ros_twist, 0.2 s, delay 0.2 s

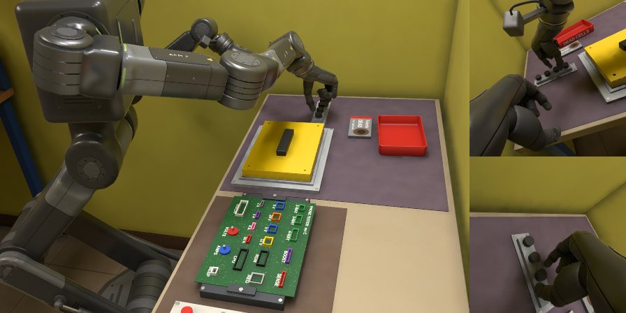R 518 232 31, 2 1 -100, 89 46 2, 16, tips 15 25 125, 15 68 126, 6 44 75, -10 40 66, -22 39 60. L 338 300 68, 17 -22 -96, -97 12 -20, 16, tips 15 -25 124, 15 -68 125, 6 -43 75, -10 -40 66, -22 -40 59. Base. Camera 362 -992 636, -7 85 -53, 99 2 -10

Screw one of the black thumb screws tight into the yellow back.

right_twist: {linear: {x: 0.001, y: 0.000, z: -0.009}, angular: {x: 0.00, y: 0.00, z: 0.00}}
right_gripper: {position: 0.016}
right_thumb: {thumb_x: 0.000, thumb_y: 0.000, thumb_z: 0.000}
right_index: {index_x: 0.000, index_y: 0.000, index_z: 0.000}
right_middle: {middle_x: 0.000, middle_y: 0.000, middle_z: 0.000}
right_ring: {ring_x: 0.000, ring_y: 0.000, ring_z: 0.000}
right_little: {little_x: 0.000, little_y: 0.000, little_z: 0.000}
left_twist: {linear: {x: 0.000, y: 0.000, z: 0.000}, angular: {x: 0.00, y: 0.00, z: 0.00}}
left_gripper: {position: 0.016}
left_thumb: {thumb_x: 0.000, thumb_y: 0.000, thumb_z: 0.000}
left_index: {index_x: 0.000, index_y: 0.000, index_z: 0.000}
left_middle: {middle_x: 0.000, middle_y: 0.000, middle_z: 0.000}
left_ring: {ring_x: 0.000, ring_y: 0.000, ring_z: 0.000}
left_little: {little_x: 0.000, little_y: 0.000, little_z: 0.000}
cmd_vel: {linear: {x: 0.000, y: 0.000}, angular: {z: 0.00}}
